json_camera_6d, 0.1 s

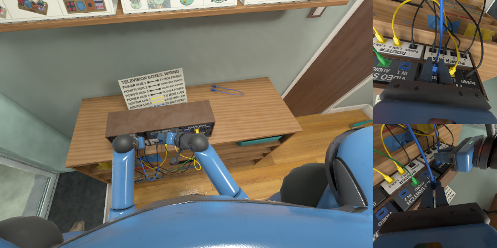R -116 60 707, -72 -5 69, -68 -18 -71, 10. L -245 105 775, -7 14 99, -99 14 -9, 17. Base. Camera 834, 0 -53 -85
{"right": {"position": [-0.116, 0.060, 0.707], "rotation": [-0.159, 0.983, -0.091, -0.677, -0.175, -0.715], "gripper": 0.010}, "left": {"position": [-0.245, 0.105, 0.775], "rotation": [0.154, 0.980, -0.126, -0.986, 0.144, -0.088], "gripper": 0.017}, "base": [0.000, 0.000, 0.000]}

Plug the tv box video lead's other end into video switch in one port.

{"right": {"position": [-0.117, 0.059, 0.708], "rotation": [-0.158, 0.983, -0.093, -0.677, -0.177, -0.714], "gripper": 0.000}, "left": {"position": [-0.245, 0.098, 0.780], "rotation": [0.154, 0.981, -0.117, -0.986, 0.144, -0.088], "gripper": 0.000}, "base": [0.000, 0.000, 0.000]}
